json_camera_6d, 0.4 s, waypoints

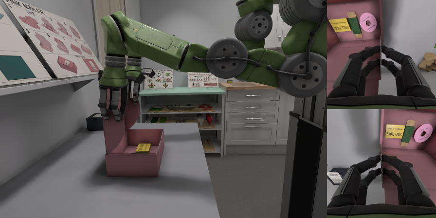R -136 -31 865, -11 97 21, 2 22 -98, 0, tips 18 -6 146, 18 6 146, -18 7 146, -18 -5 146. L -154 21 628, -10 97 23, -17 21 -96, 0, tips 19 4 146, 18 -8 146, -18 -8 147, -18 5 146. Base. Camera 1215, -4 -98 -22
{"right": {"position": [-0.136, -0.031, 0.865], "rotation": [0.994, 0.100, 0.040, 0.017, 0.218, -0.976], "gripper": 0.000, "thumb": [0.018, -0.006, 0.146], "index": [0.018, 0.006, 0.146], "middle": [-0.018, 0.007, 0.146], "ring": [-0.018, -0.005, 0.146]}, "left": {"position": [-0.154, 0.021, 0.628], "rotation": [0.980, 0.133, -0.146, -0.172, 0.214, -0.962], "gripper": 0.000, "thumb": [0.019, 0.004, 0.146], "index": [0.018, -0.008, 0.146], "middle": [-0.018, -0.008, 0.147], "ring": [-0.018, 0.005, 0.146]}, "base": [0.000, 0.000, 0.000]}

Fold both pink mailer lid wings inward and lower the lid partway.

{"right": {"position": [-0.111, -0.017, 0.858], "rotation": [0.932, 0.350, -0.088, -0.166, 0.197, -0.966], "gripper": 0.000, "thumb": [0.018, 0.016, 0.132], "index": [0.018, -0.027, 0.124], "middle": [-0.018, -0.025, 0.124], "ring": [-0.018, 0.028, 0.124]}, "left": {"position": [-0.129, 0.033, 0.636], "rotation": [0.948, 0.306, 0.089, 0.016, 0.234, -0.972], "gripper": 0.000, "thumb": [0.019, -0.019, 0.132], "index": [0.018, 0.024, 0.126], "middle": [-0.018, 0.027, 0.123], "ring": [-0.018, -0.027, 0.125]}, "base": [0.000, 0.000, 0.000]}
